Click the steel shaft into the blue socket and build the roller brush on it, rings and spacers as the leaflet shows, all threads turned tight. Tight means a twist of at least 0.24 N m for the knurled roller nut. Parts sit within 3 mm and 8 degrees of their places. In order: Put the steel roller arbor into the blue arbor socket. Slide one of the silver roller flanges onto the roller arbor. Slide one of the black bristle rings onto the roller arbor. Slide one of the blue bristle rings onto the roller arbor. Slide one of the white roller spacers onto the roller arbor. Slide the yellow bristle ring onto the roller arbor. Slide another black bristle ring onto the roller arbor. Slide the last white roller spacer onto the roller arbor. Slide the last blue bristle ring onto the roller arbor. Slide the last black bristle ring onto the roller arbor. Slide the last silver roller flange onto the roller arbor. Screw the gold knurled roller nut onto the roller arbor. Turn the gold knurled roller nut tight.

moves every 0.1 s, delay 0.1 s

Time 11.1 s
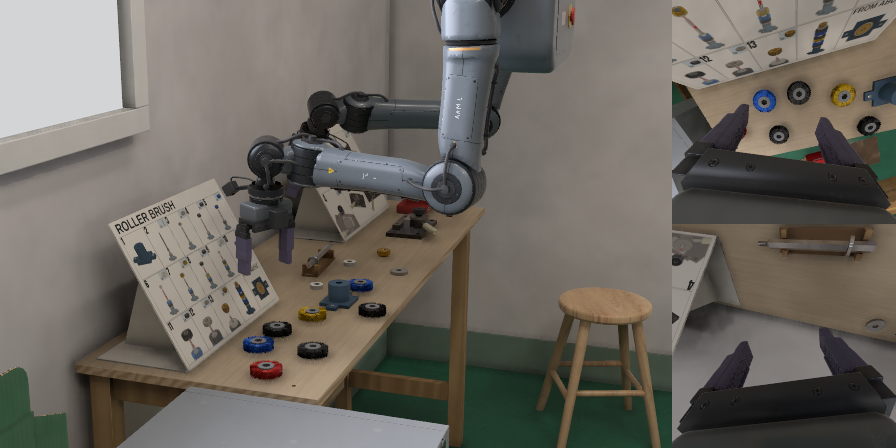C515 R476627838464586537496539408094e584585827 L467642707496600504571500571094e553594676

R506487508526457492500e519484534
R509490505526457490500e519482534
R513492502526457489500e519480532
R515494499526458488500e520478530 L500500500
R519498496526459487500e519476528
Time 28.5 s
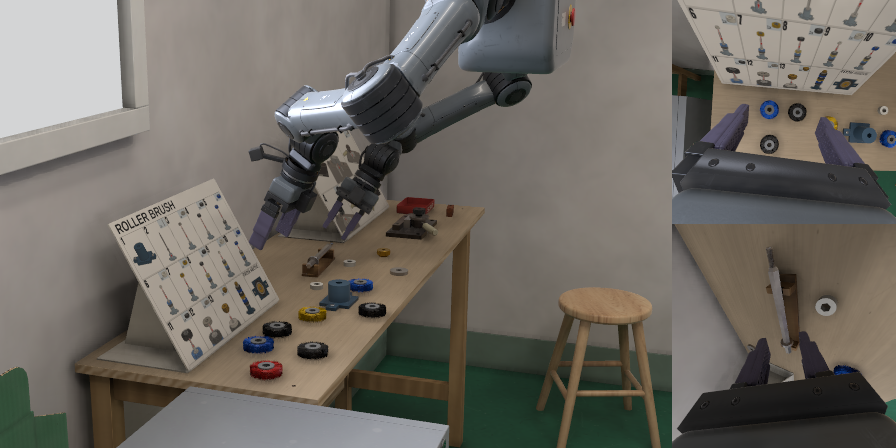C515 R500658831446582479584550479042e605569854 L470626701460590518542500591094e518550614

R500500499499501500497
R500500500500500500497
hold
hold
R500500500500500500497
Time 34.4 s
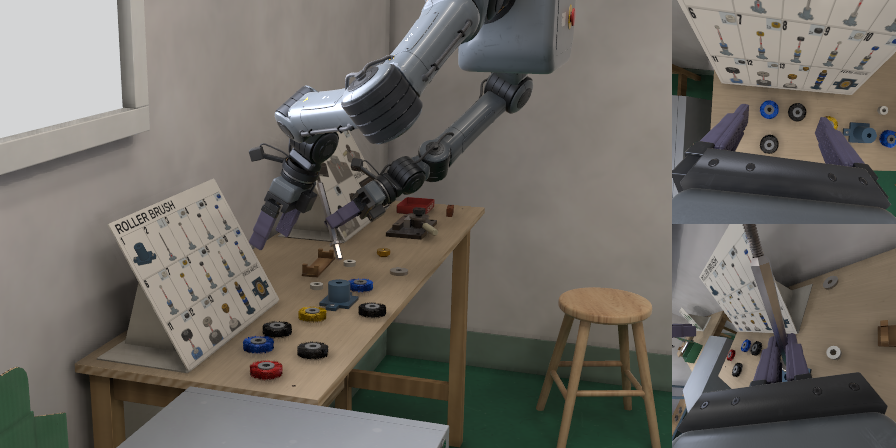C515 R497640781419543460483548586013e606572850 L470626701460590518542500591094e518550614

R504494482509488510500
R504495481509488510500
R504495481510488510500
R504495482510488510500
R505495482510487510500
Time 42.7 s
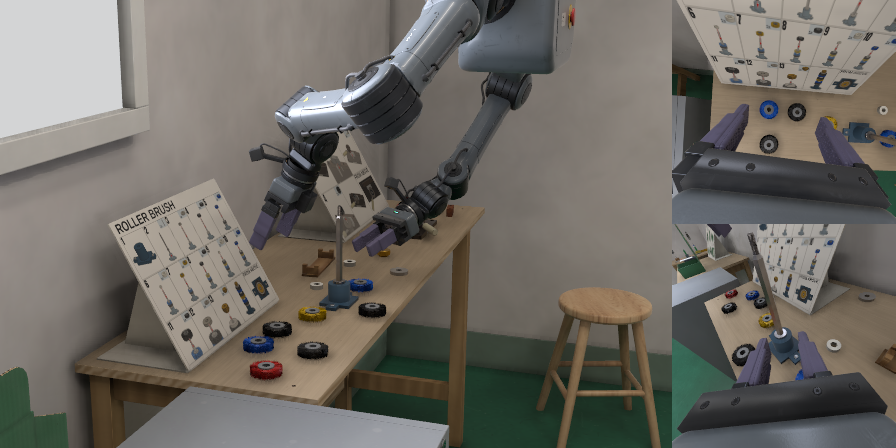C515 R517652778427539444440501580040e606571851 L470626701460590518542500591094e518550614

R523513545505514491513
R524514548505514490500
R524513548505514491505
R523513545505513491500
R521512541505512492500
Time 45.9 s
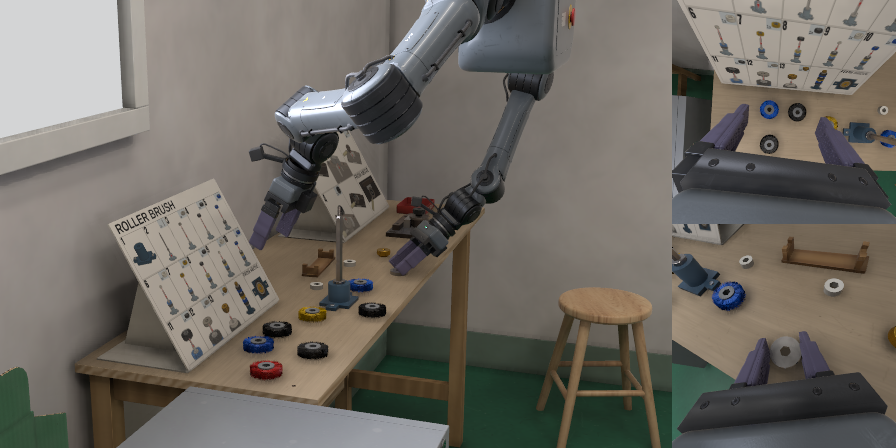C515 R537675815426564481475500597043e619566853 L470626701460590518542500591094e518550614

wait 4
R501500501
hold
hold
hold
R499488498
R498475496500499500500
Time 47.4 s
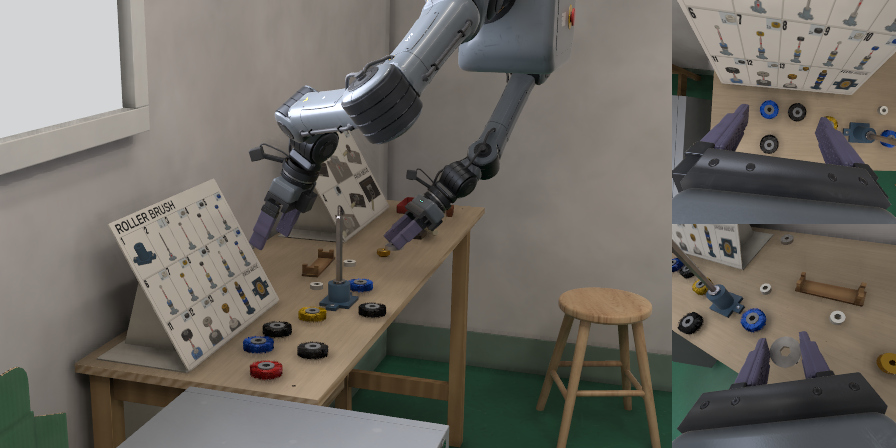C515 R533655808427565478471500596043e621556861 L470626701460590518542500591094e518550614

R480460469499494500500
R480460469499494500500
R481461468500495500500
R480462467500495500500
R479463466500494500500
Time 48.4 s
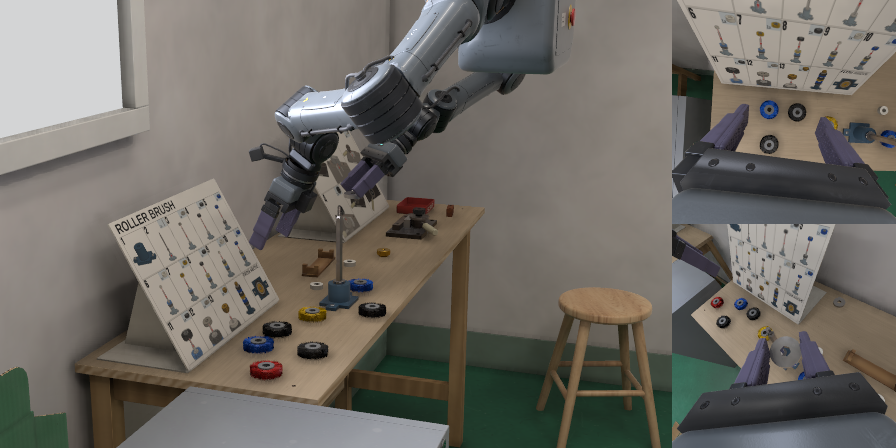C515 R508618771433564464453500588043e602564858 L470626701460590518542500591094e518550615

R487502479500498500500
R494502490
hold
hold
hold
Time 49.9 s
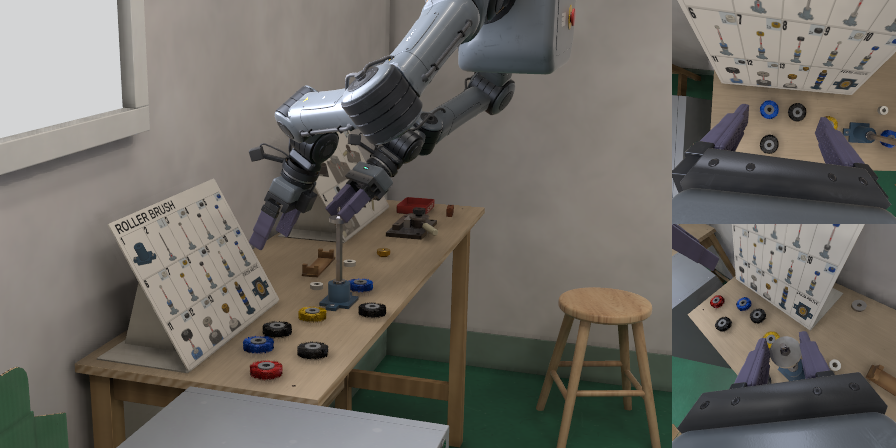C515 R501629761433564462450500587043e595573849 L470626701460590518542500591094e518550614

R500510500
R500522500
R500533499
R500539499
R500542500
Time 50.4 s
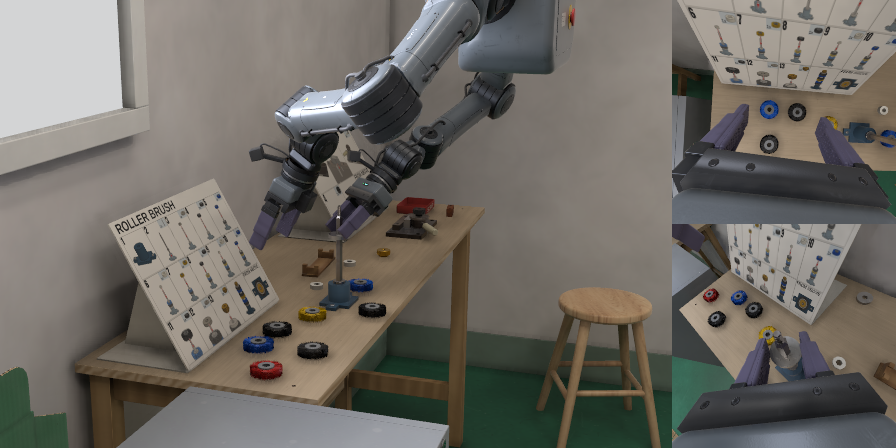C515 R501640761434564462450500587043e595575847 L470626701460590518542500591094e518550614

R500542500
R500537500
R500529500
R500519500
R500511500
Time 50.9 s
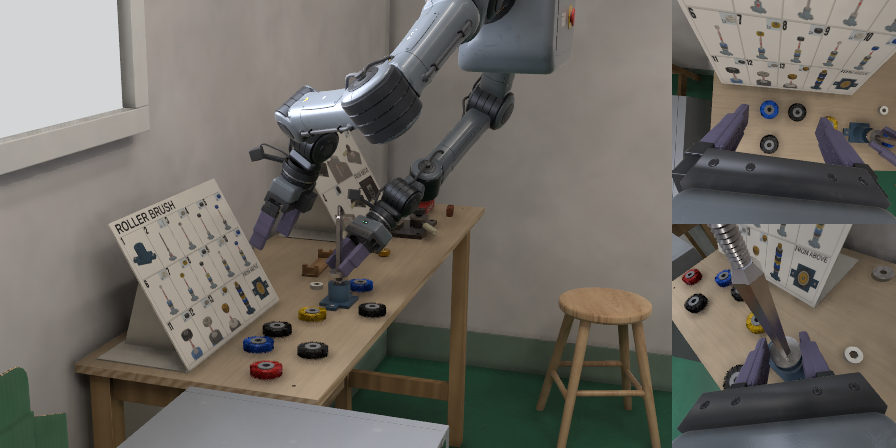C515 R501660761433564462450500587043e593581839 L470626701460590518542500591094e518550614

R500505500
R500502500
hold
hold
R500500500500500500516
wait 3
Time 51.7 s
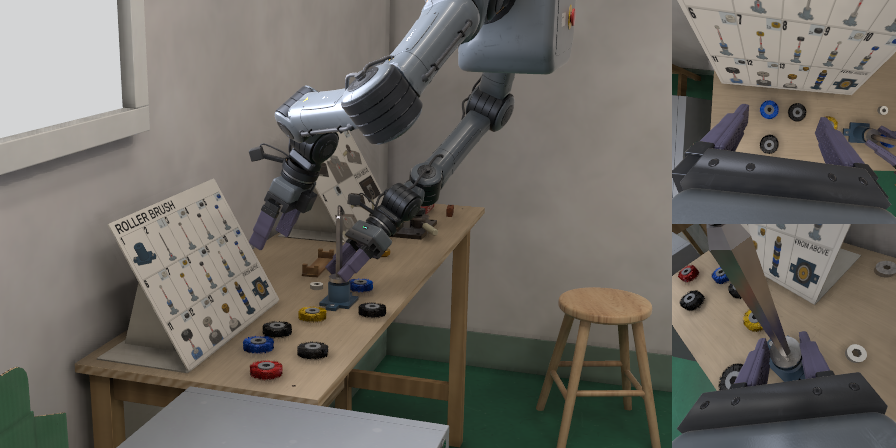C515 R501662761433564462450500587043e593582837 L470626701460590518542500591094e518550614

hold
R500500500
R504499503
R512496507
R523494510
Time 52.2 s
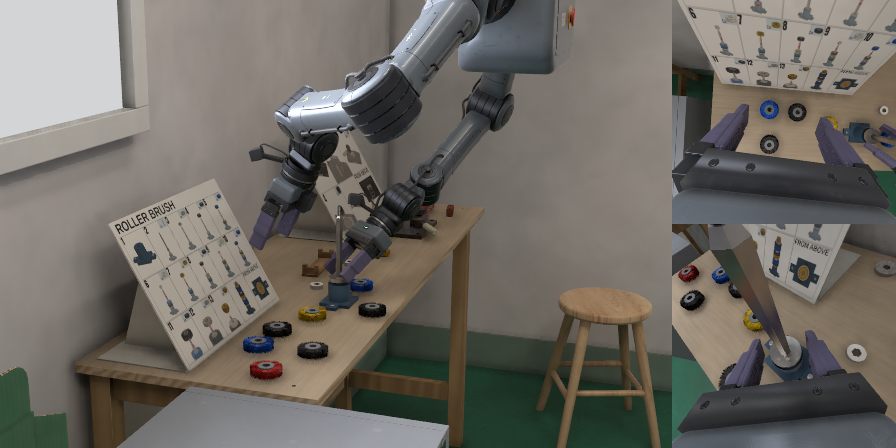C515 R502662762433564462450500587059e595581839 L469626701460590518542500591094e518550614

R533492509
R532495496500497500507
R523501475500491500500
R513505461500488500511
R508506458500489500500
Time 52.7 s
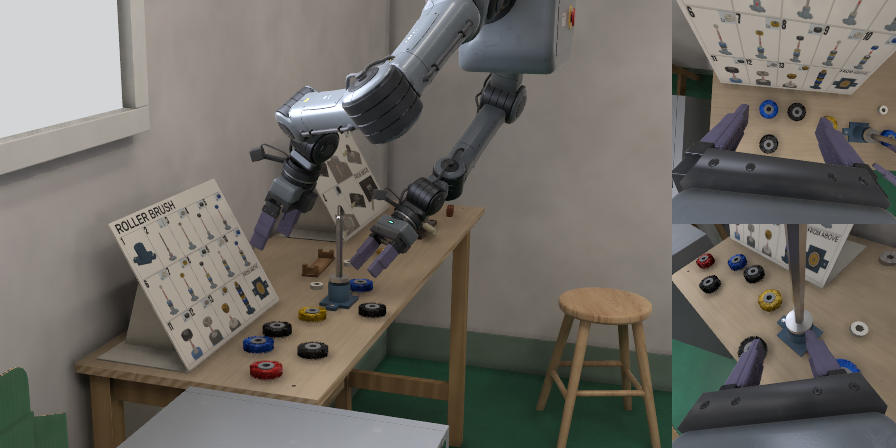C515 R517660757437564456443500582059e600580841 L470626701460590518542500591094e518550614

R506506465500492500513
R505505475500494500500
R503503486500496500500
R501501495
hold
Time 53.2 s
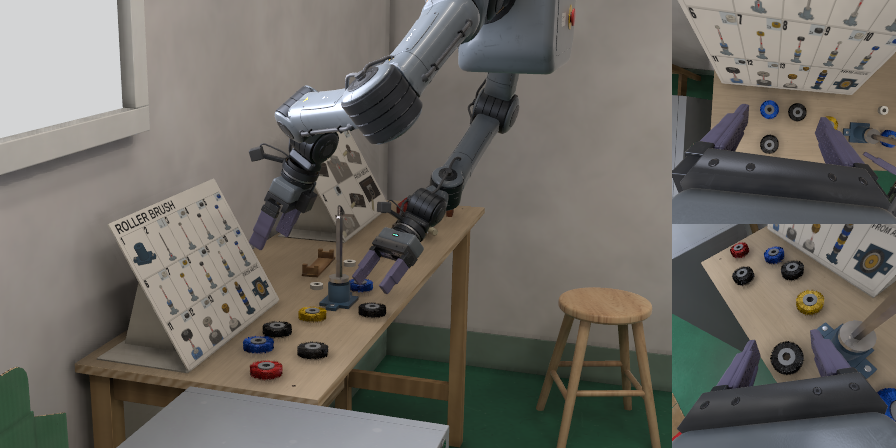C515 R519662743443564449433500575072e596583835 L470626701460590518542500591094e518550614

R500500500
hold
R500504500
R500512500
R501519500
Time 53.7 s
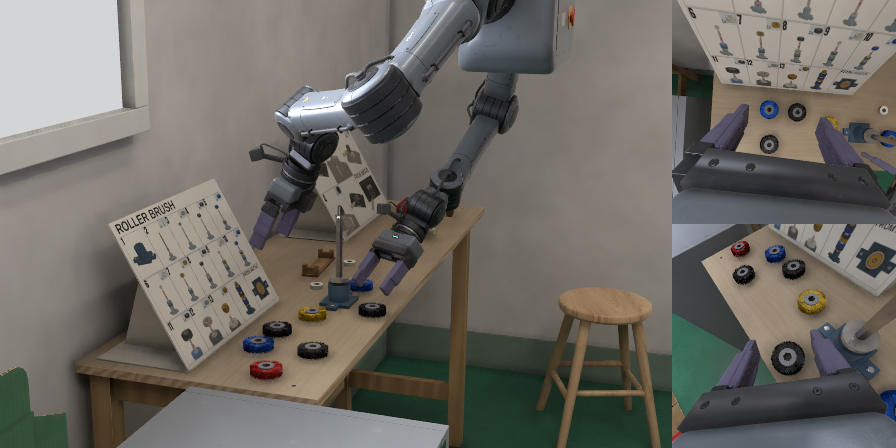C515 R519664743443564449433500574072e596583835 L470626701460590518542500591094e518550614

R501522500
R500521500
R500517500
R500510500
R500504500
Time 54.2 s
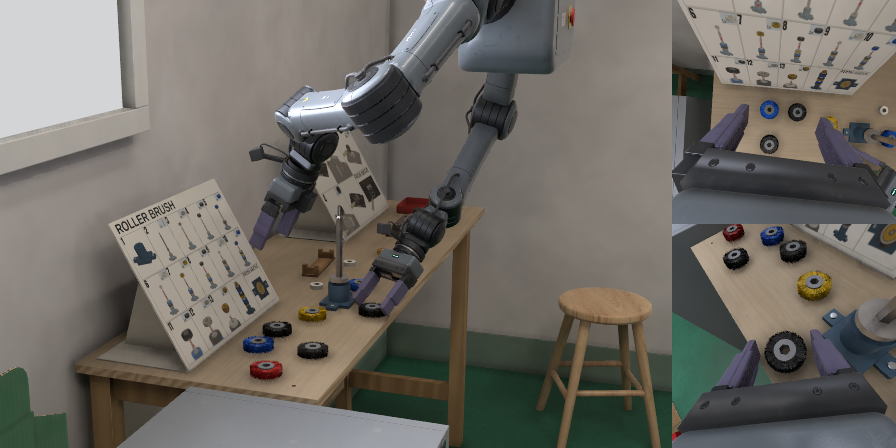C515 R519674742443564449433500574072e594586830 L470626701460590518542500591094e518550614

hold
R500500500
R500500500500500500460
R500500500500500500460
R500500500500500500460
hold
R500500500500500500460
R500500500500500500490
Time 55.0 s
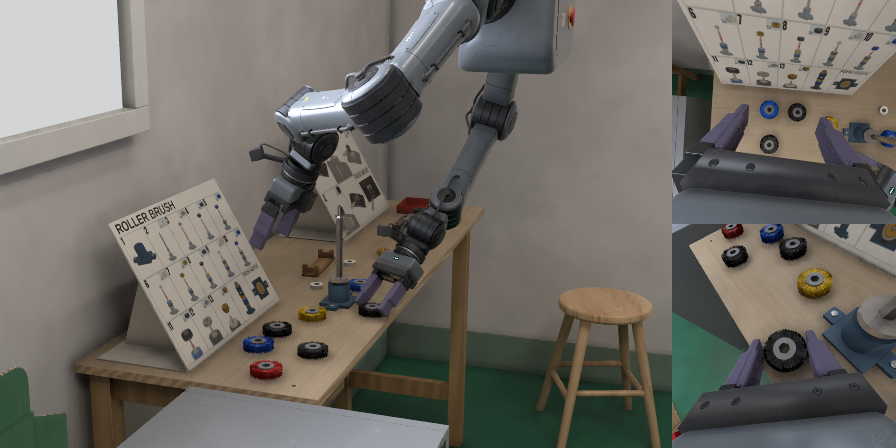C515 R519675743443564449433500574056e594586829 L470626701460590518542500591094e518550614

R500500500500500500490
R500500500500500500490
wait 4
R499489500
R499477501500501500500
R499466502
R499458502500501500500
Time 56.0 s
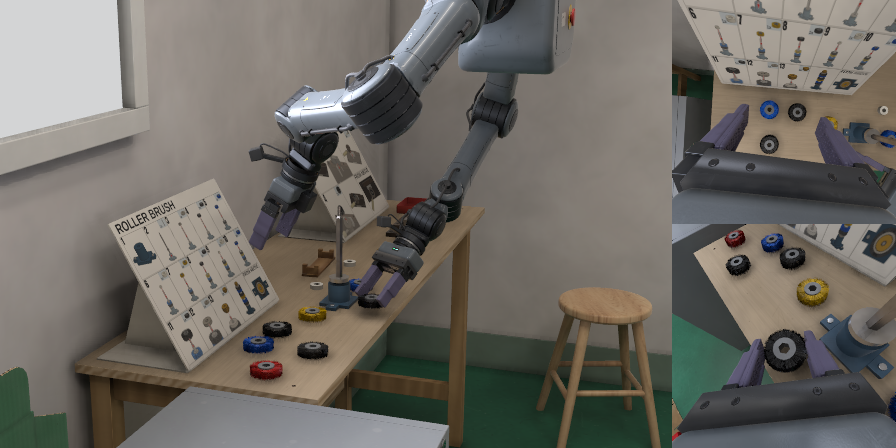C515 R519666743442564449434500575055e596584834 L470626701460590518542500591094e518550614

R497453502500503500500
R496452503500505500500
R496452503500506500500
R496452504500506500500
R495452504500505500500
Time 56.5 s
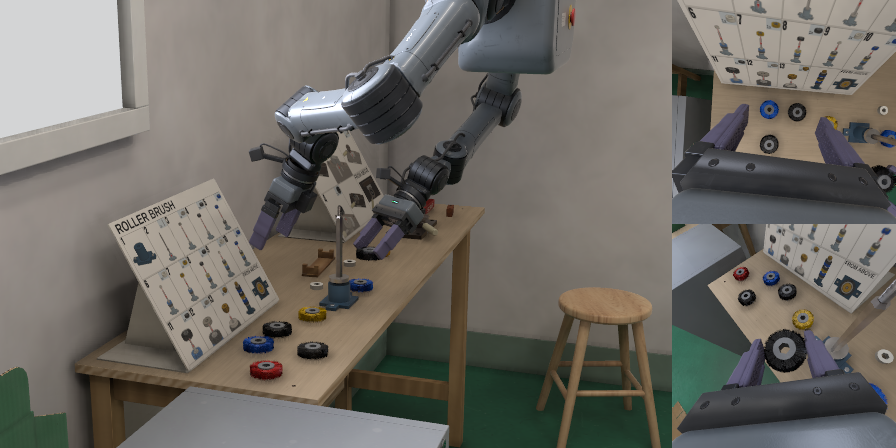C515 R517642744439565454440500580055e598580841 L470626701460590518542500591094e518550614

R493453506500505500500
R486457513500506500500
R479465521499505500500
R473479526499504500500
R472491528500503500500
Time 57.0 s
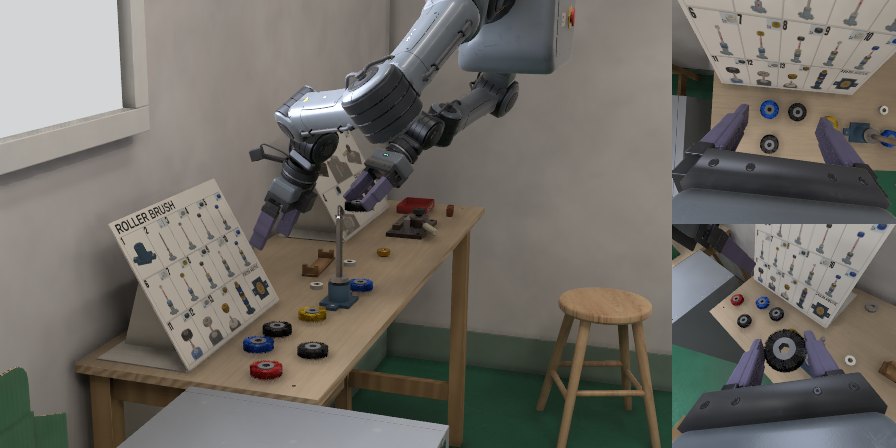C515 R510619752435564460448500585055e597575848 L470626701460590518542500591094e518550614

R477499522500502500500
R485502515
R493502507500501500500
hold
hold
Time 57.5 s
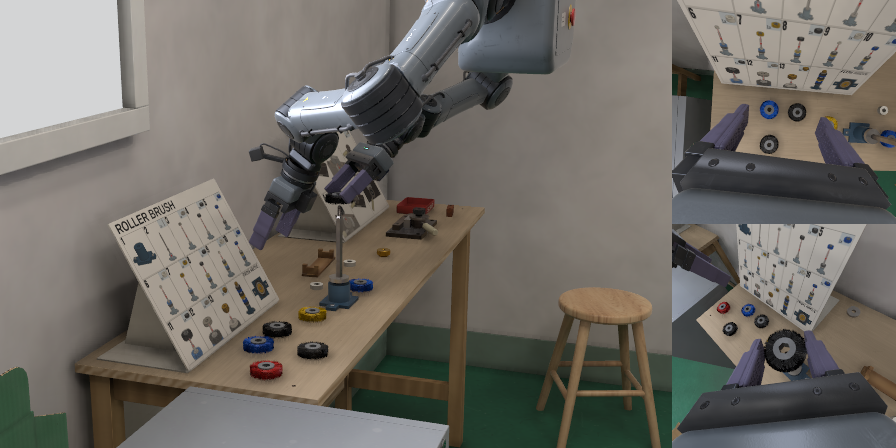C515 R501619761434565462451501587055e594570852 L470626701460590518542500591094e518550614

R500500500
R500501500
R500508500
R500515500
R500517500500500501500
R500518500
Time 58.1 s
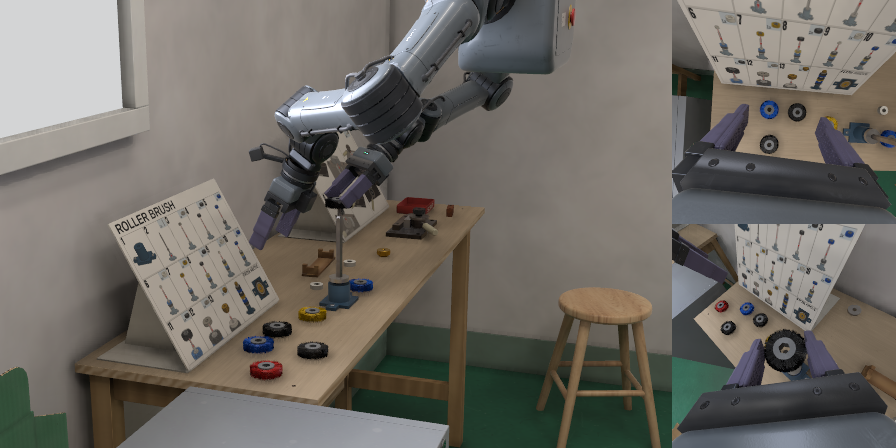C515 R501622761434565462451500587055e594571851 L470626701460590518542500591094e518550614

R501521499
R501524500
R500531500
R500539500
R500543500
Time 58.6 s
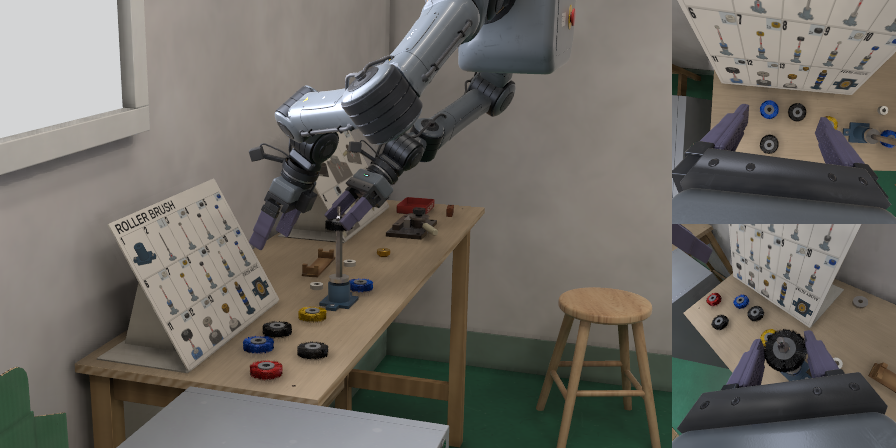C515 R501635761433564462451500587055e595574848 L470626701460590518542500591094e518550614

R500543500
R500537500
R500530500
R500520500
R500512500
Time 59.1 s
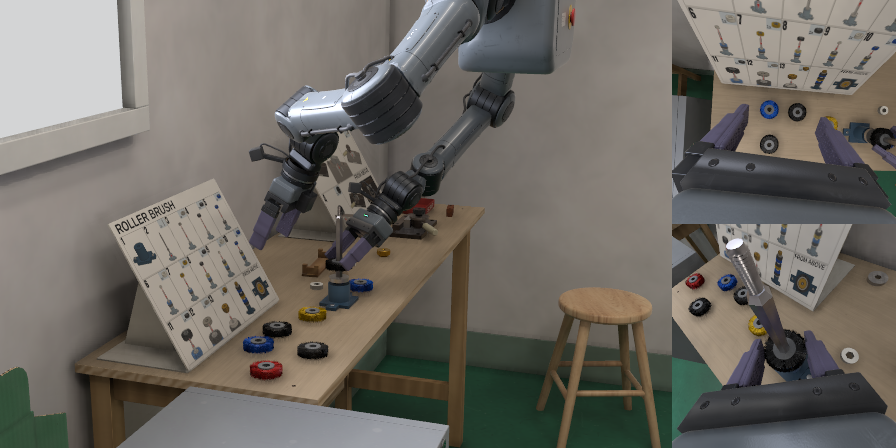C515 R501658761433564462451500587055e594581839 L470626701460590518542500591094e518550614

R500505500
hold
hold
R500500500500500500516
hold
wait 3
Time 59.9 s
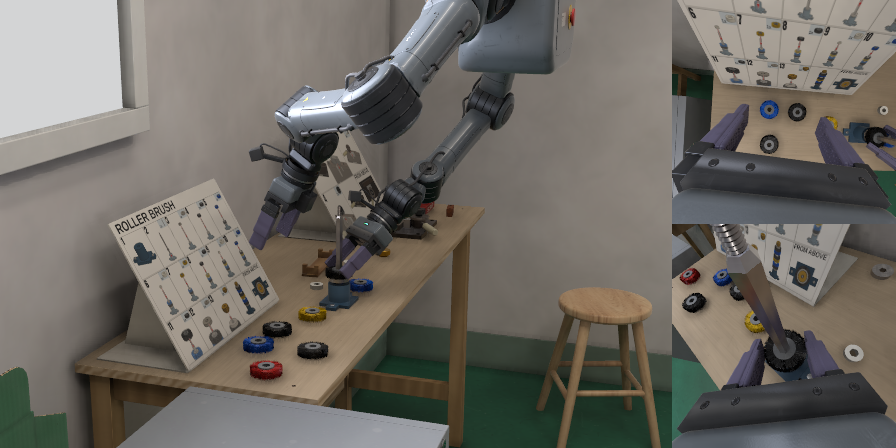C515 R501660761433564462451500587055e593581838 L470626701460590518542500591094e518550614

hold
R505499503
R514496509
R523494517
R529495527500501500500
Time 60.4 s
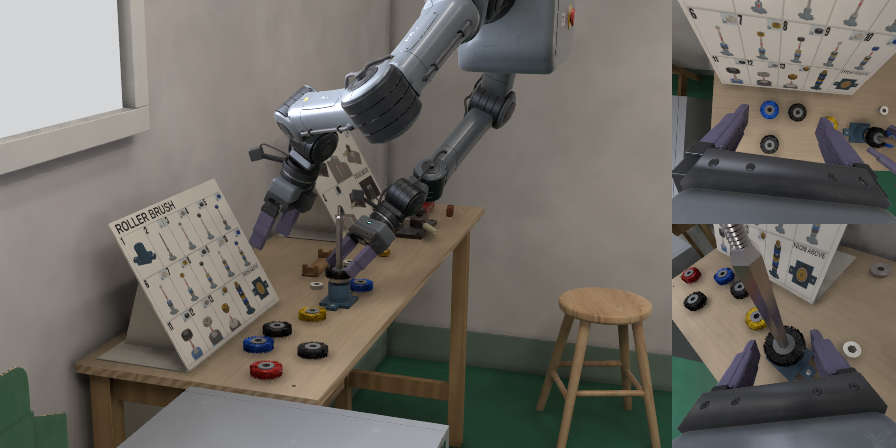C515 R504659763433564462451500587071e596580841 L469626701460590518542500591094e518550614

R524500535500504500500
R511507540500510500500
R501511537500511500500
R498511527500508500500
R497507517500505500500
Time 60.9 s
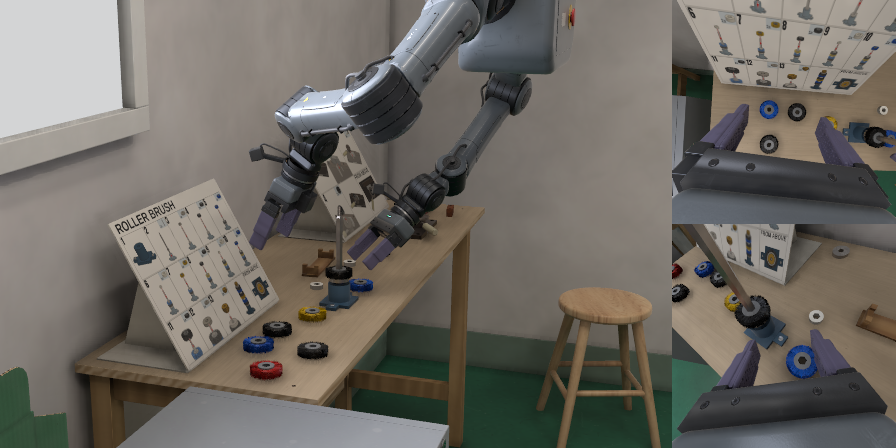C515 R514661781429564470461500592071e606574848 L470626701460590518542500591094e518550614

R498503507500503500500
hold
hold
hold
hold
R501508499
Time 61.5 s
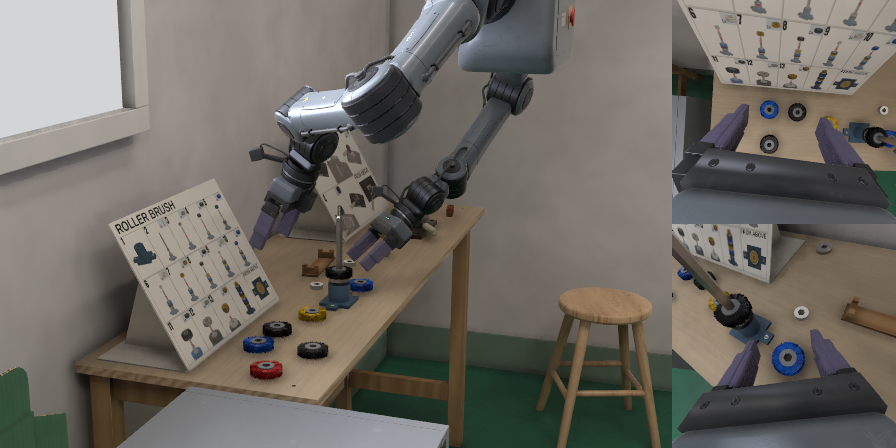C515 R513662786428564474466500594071e606574848 L470626701460590518542500591094e518550614

R501517499
R500522499
R500522500
R500519501
R501514500
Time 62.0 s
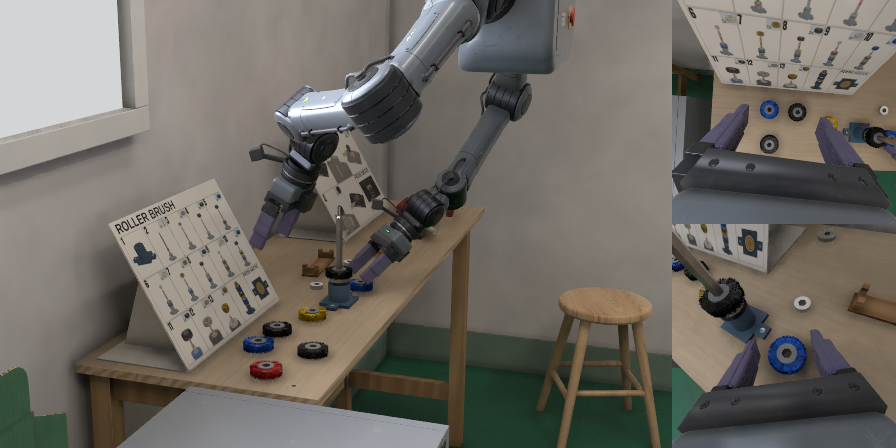C515 R513671785428564474466500594071e605577844 L470626701460590518542500591094e518550614

R500507500
R500502500
hold
R500500501500500500460
R500500500500500500460
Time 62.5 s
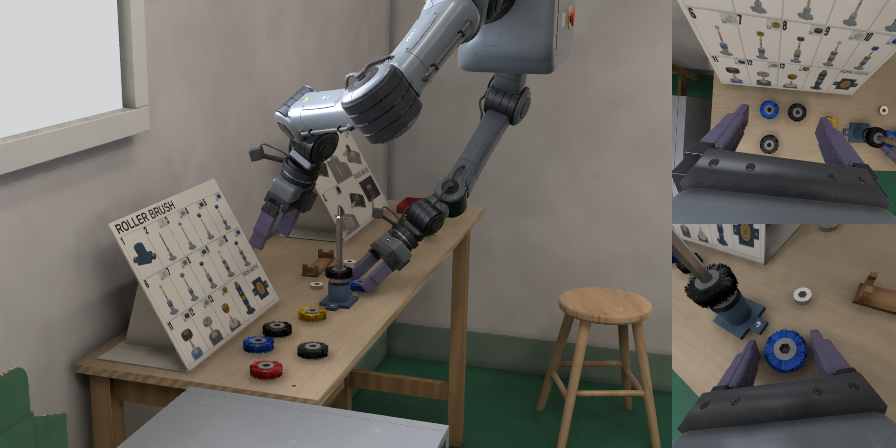C515 R513675785428564474466500594071e604579842 L470626701460590518542500591094e518550614

R500500500500500500460
hold
hold
R500500500500500500460
R500500500500500500490
R500500500500500500490
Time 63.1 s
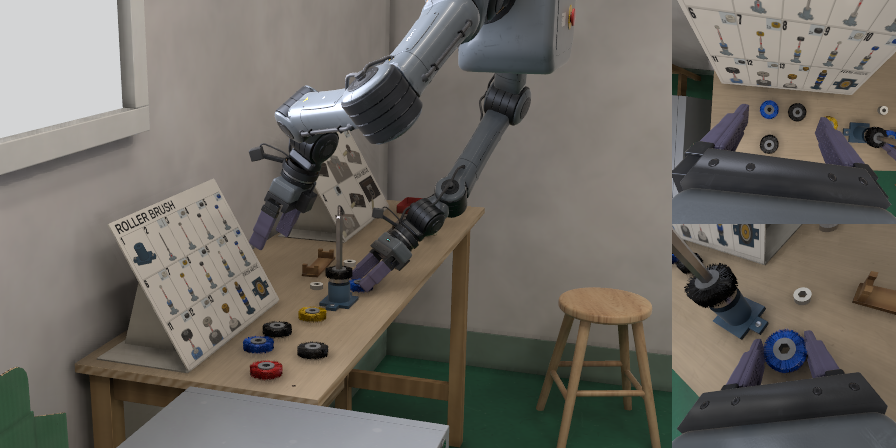C515 R513675785428564474466500594056e604579842 L470626701460590518542500591094e518550614

R500500500500500500490
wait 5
R500489500
R499477500
R498466499
R498458497
R498453495500501500500
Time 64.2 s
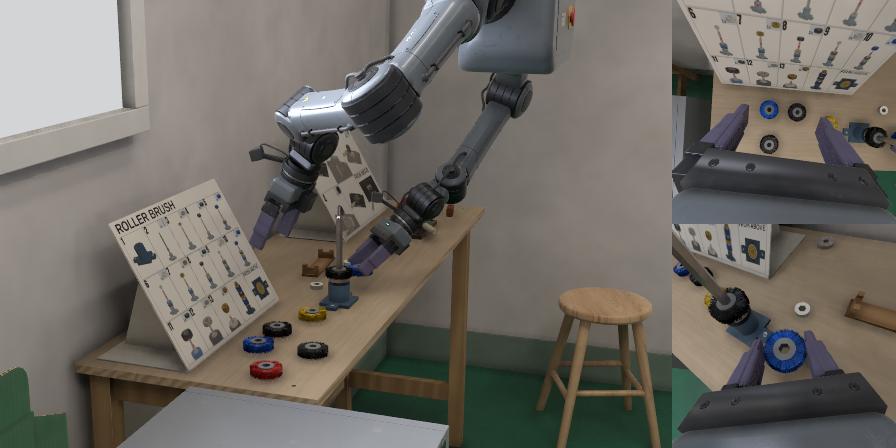C515 R513663785428564474466500594056e606575846 L470626701460590518542500591094e518550614

R498451495
R497451495500501500500
R496451494500502500500
R495452492
R495453490500501501500
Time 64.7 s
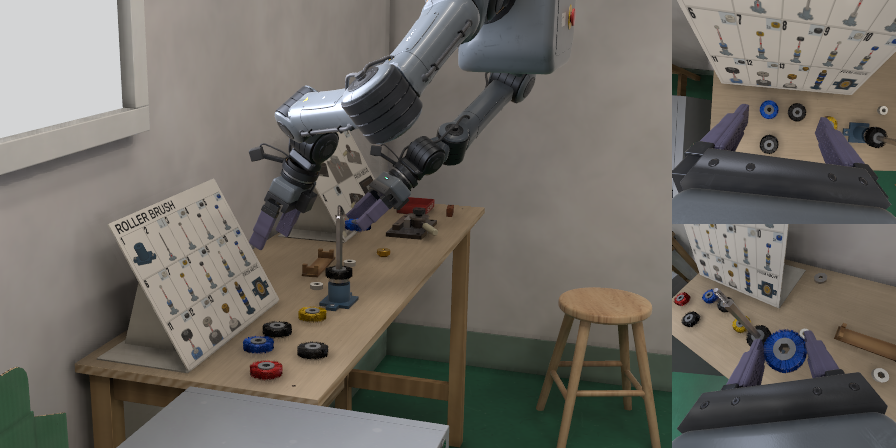C515 R511636782428565476469500595056e609567855 L470626701460590518542500591094e518550614

R491458483500501501500
R487466473500502500500
R483479465
R483491464
R486499471
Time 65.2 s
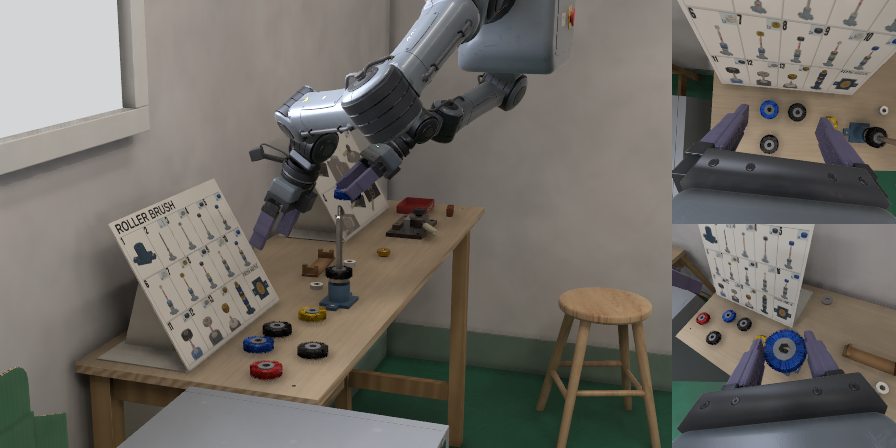C515 R505618768427564478471500596056e603571851 L470626701460590518542500591094e518550614

R491501481
R496502491
R499501497
hold
hold
R500508501
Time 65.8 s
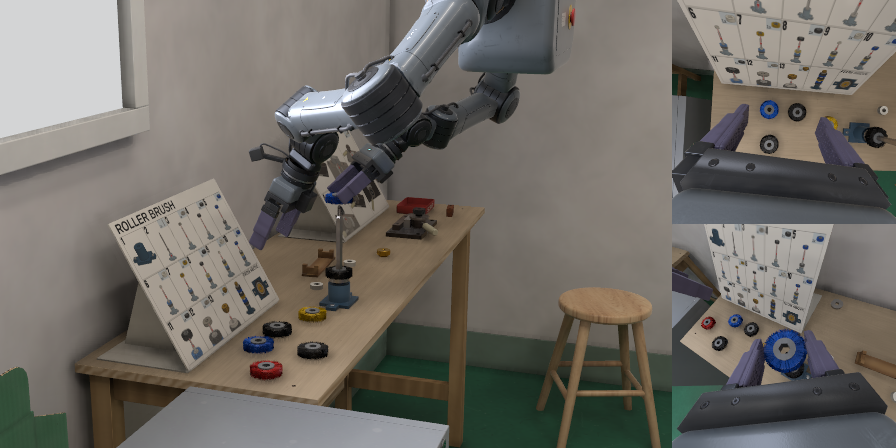C515 R501619761427564478471500596056e597578844 L470626701460590518542500591094e518550614

R500517501500501500500
R500520500
R500520499
R500524500
R500530500
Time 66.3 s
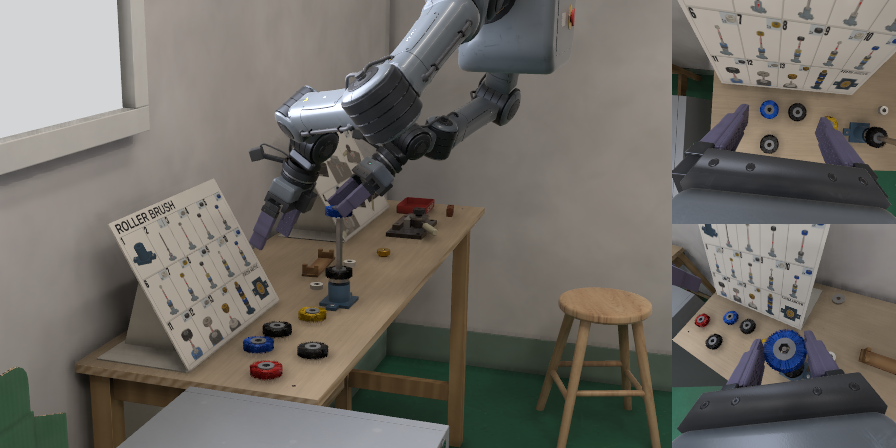C515 R501627761427564478472500596056e598579842 L470626701460590518542500591094e518550614

R500539500
R500544500
R500542500
R500535500
R500525500
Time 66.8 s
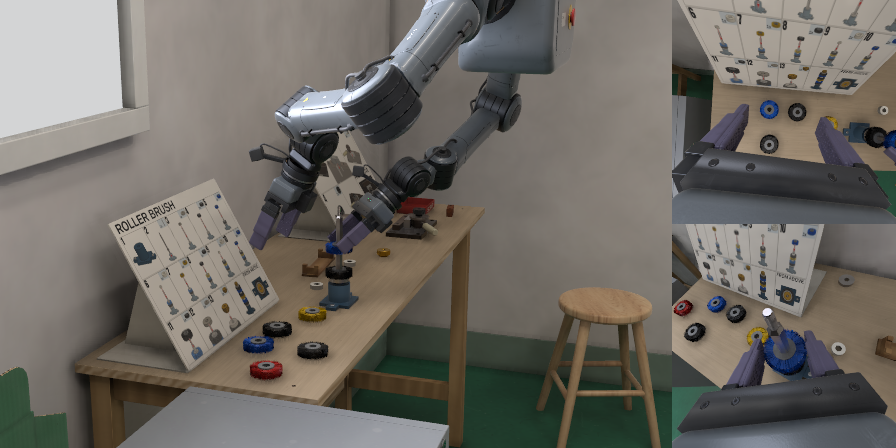C515 R501648762426564478472500596056e597582836 L470626701460590518542500591094e518550614

R500515500
R500506500
hold
hold
R500501500500500500516
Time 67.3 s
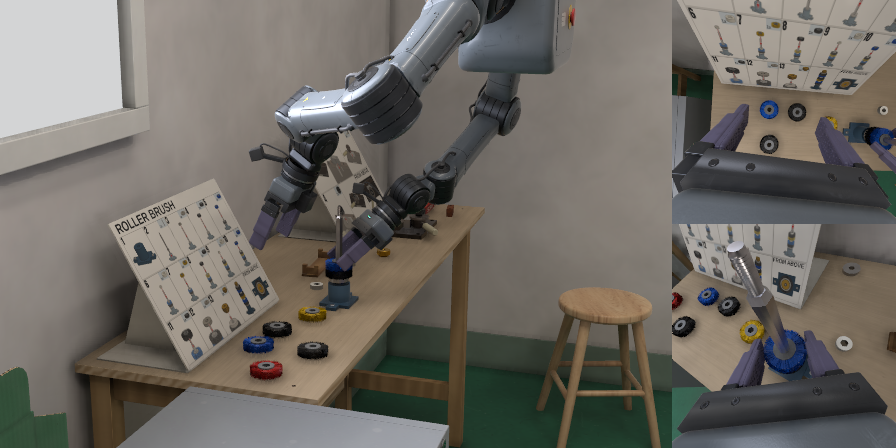C515 R501655762426564478472500596056e597584834 L470626701460590518542500591094e518550614

hold
hold
hold
hold
hold
R505498501
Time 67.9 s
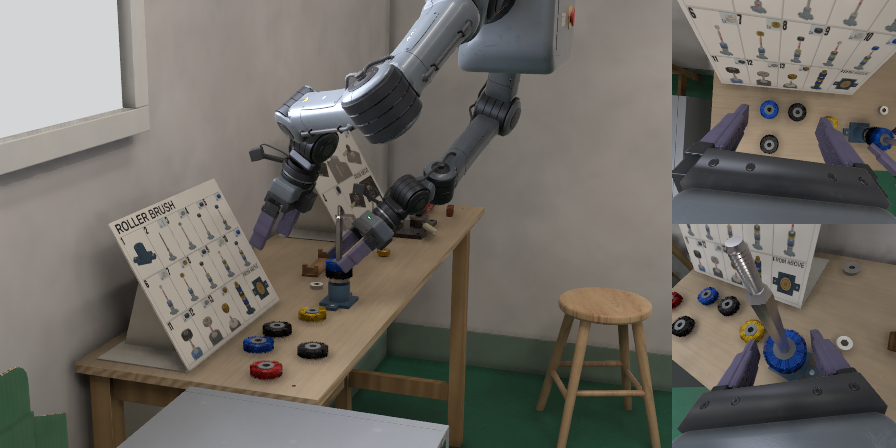C515 R501656762426564478472500596072e597584834 L470626701460590518542500591094e518550614

R514495504
R524494511
R531492519
R528492529500501499487
R517497539501503497500
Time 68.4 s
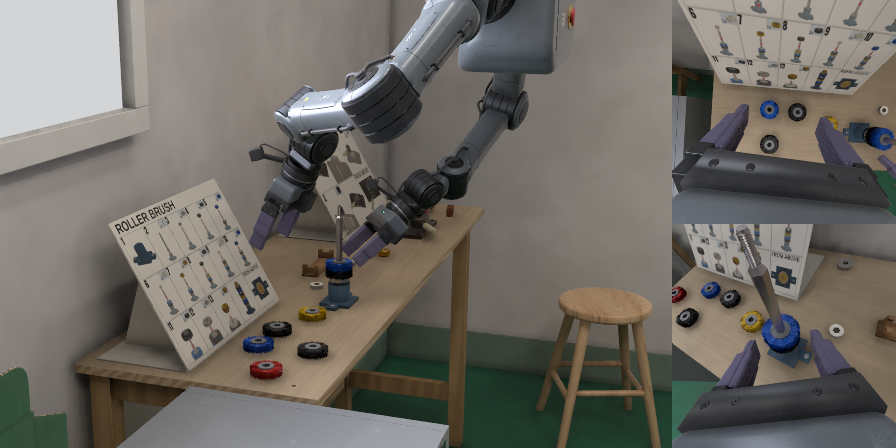C515 R511653766426564478472500596072e604580840 L470626701460590518542500591094e518550614

R499502543501505496473
R484507540501505495500
R471512530501505495500
R461515517501505495500
R458516505501505496500
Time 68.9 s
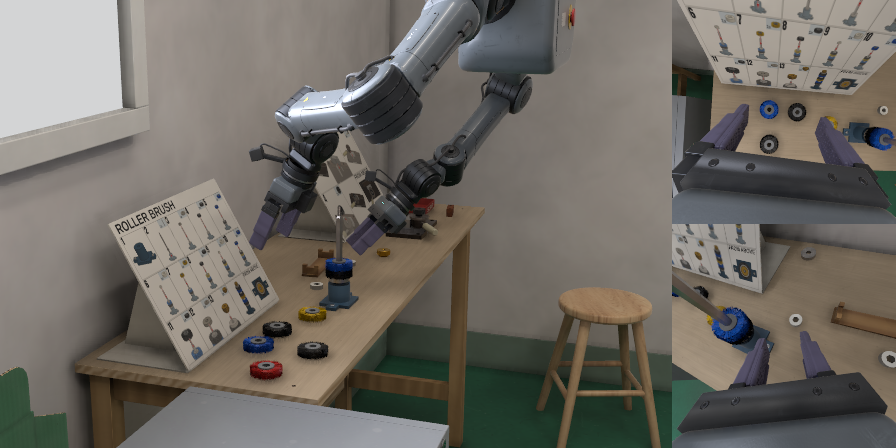C515 R509655787430570485479500598045e605573849 L470626701460590518542500591094e518550614

R460516499501504497500
R467513497501503497500
R476509497
R486505498500501499500
hold
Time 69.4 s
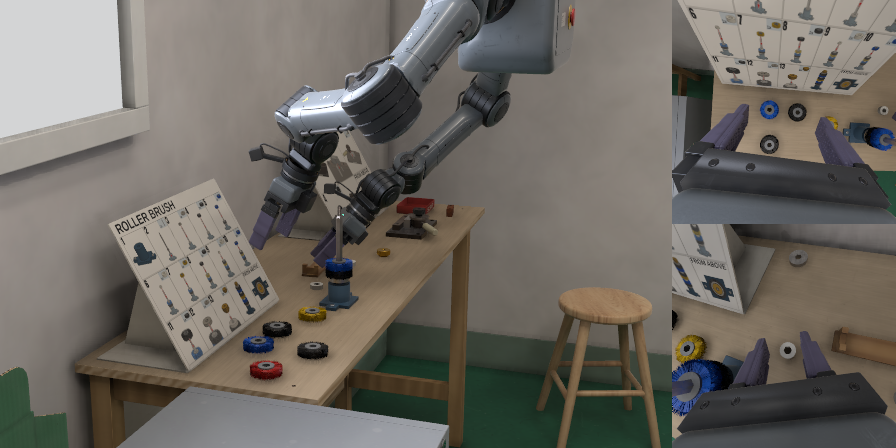C515 R489663788433574491486500599045e590579840 L469626701460590518542500591094e518550614

hold
hold
hold
R500508499
R500517500
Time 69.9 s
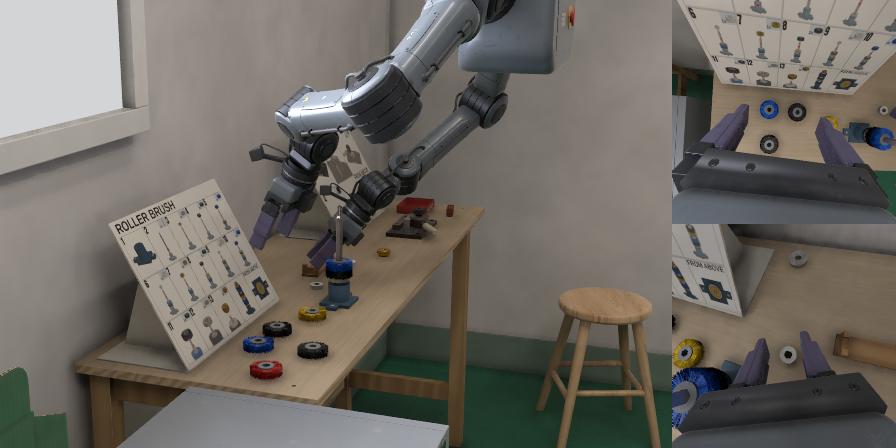C515 R488663787434574491487500599045e589580839 L470626701460590518542500591094e518550614

R501522499
R501522500
R500518500
R500514500
R500508500
